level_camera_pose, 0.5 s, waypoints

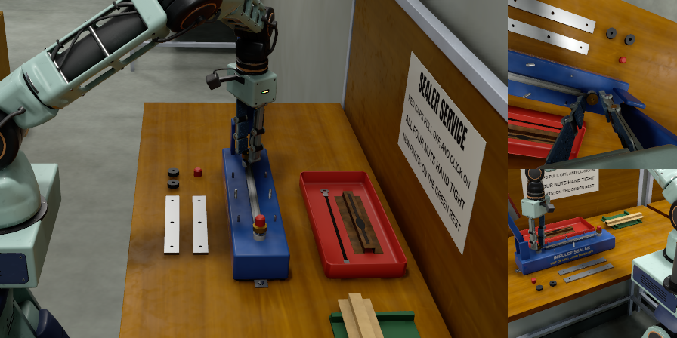R 18 705 1410, 0 100 6, -59 -5 81, 33. Base. Camera 806, 2 47 88, 100 -4 0
R504676603500600506441495581033 B500500500

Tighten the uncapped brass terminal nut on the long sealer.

R504676603500600506440495580000
